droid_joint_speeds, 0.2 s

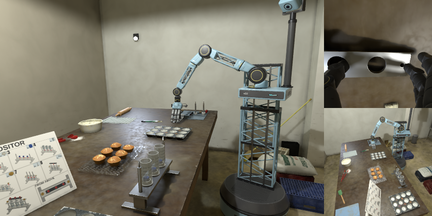R joints 83 59 10 91 -10 31 -88, 255 -694 28, 6 1 -100, 94 32 6, 122, tips 0 -75 177, 30 94 176, 0 70 180, -30 94 176. Torso joints 720. Base. Camera 1960 487 566, -76 -62 -20, -62 78 -3

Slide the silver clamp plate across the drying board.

[0.01, -0.01, 0.00, 0.00, 0.00, 0.00, 0.00, 0.19, 0.000, -0.038, -0.003, 0.000, 0.000, 0.000, 0.000, 0.052, -0.002, 0.000, 0.000, 0.000, 0.000, 0.000, 0.000, 0.00]
